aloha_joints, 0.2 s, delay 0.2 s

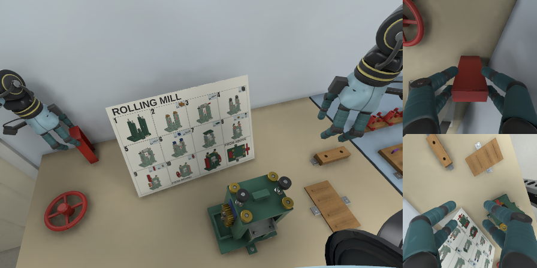R joints 133 100 -114 126 -85 108 58, 333 -398 1130, 0 0 -100, -87 50 0, 43, tips 18 -30 131, 19 30 131, -19 30 131, -19 -30 131. L joints 85 37 -96 55 -79 75 31, 609 276 980, 4 -17 -98, 97 25 0, 36, tips 19 26 131, 19 -26 131, -19 -35 132, -19 35 132. Torso joints 786. Base. Camera 126 -22 1480, 60 -17 -78, -28 -96 0
[1.481, 0.652, -1.679, 0.968, -1.385, 1.303, 0.540, 0.32, 0.019, 0.026, 0.131, 0.019, -0.026, 0.131, -0.019, -0.035, 0.132, -0.019, 0.035, 0.132, 2.319, 1.737, -1.994, 2.194, -1.478, 1.888, 1.020, 0.39, 0.018, -0.030, 0.131, 0.019, 0.030, 0.131, -0.019, 0.030, 0.131, -0.019, -0.030, 0.131, 0.786, 0.000, 0.000, 0.000]

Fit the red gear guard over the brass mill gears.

[1.513, 0.678, -1.675, 1.016, -1.387, 1.330, 0.566, 0.32, 0.019, 0.027, 0.131, 0.019, -0.026, 0.131, -0.019, 0.004, 0.118, -0.019, -0.006, 0.117, 2.319, 1.739, -1.993, 2.195, -1.478, 1.889, 1.019, 0.39, 0.018, -0.030, 0.131, 0.019, 0.030, 0.131, -0.019, 0.030, 0.131, -0.019, -0.031, 0.131, 0.786, 0.000, 0.000, 0.000]
